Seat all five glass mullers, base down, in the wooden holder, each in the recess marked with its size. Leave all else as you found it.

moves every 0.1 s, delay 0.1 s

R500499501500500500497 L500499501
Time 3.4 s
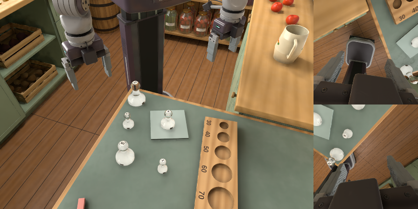C546 R450612381500600500417500444094e460497421 L555615420500600501417501444094e552501461

R504501505500499500500 L504498502498501500500
R509504511500498500500 L509496504496502500500
R517509522500496500500 L516493507493504499500
R525515532500493500495 L522491508490507497500
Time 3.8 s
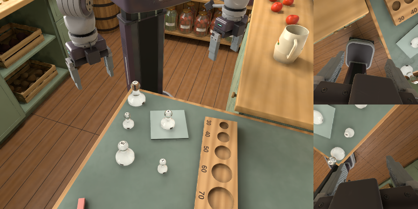C546 R452613383500600501418500443091e461497421 L557614420500600497416499445094e553500462

R528517535 L526491508487509496500
R525516532500500500497 L526491507486510495500
R519512524500507500500 L526490507486511493500
R513508516500514499500 L527490507486511492500
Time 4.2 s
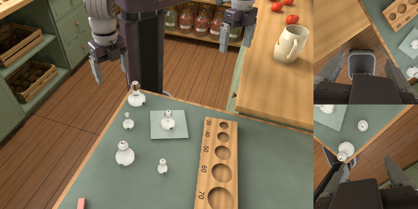C546 R463620396499600500420500440083e466498423 L567611423504598479410495458094e558495469

R509505511500518499500 L527490508488508492500
R507504509500519500500 L527489510490506492500
R507503508499519500495 L525490511493503493500
R507503509498519499500 L519492512497499496500
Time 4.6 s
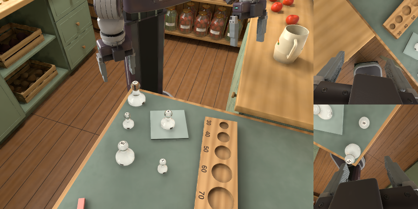C546 R467623400499600500408500462078e468499423 L577607426511592462405499469094e562491476

R507503509496519499497 L511494510
R506504508493518499500 L504496505500498500500
R506504507491517499500
R506503505489516498500e504502508
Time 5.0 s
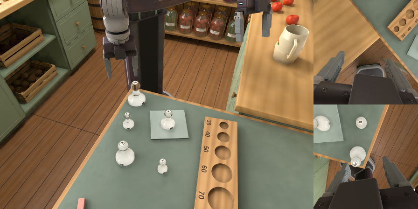C546 R470625403500600493401499488075e470499424 L581605429514591461406500467094e564489479

R507503506488516499495e506503509
R507503506488516500500
R505503507488515502497
R504503506488515502500
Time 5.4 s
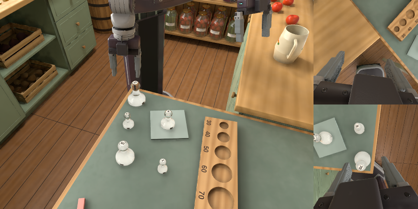C546 R472626405497597477401500511067e473501427 L581605429514591461406500467094e563490480

R504503506488516503500
R504503507488516503500
R505503508488515504495
R505504509489515505500
